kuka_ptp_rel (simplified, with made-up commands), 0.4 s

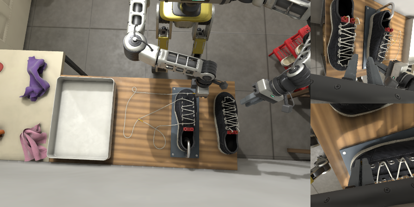R joints 96 5 -95 84 -94 84 -9, 461 53 948, 19 1 -98, 98 -2 19, 3. L joints 112 59 -101 92 -62 66 26, 520 223 1073, 29 -50 -82, -17 -87 47, 20. Torso joints 386. Base. Camera 687 -129 1866, -18 -2 -98, -5 100 -1

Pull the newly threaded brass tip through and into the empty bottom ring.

R: PTP_REL {A1 -1.36, A2 1.45, A3 8.82, A4 -4.17, A5 6.62, A6 -4.01, A7 18.10}
R: GRIP(0.0)
L: PTP_REL {A1 -0.01, A2 0.07, A3 0.01, A4 0.01, A5 0.03, A6 0.01, A7 -0.06}
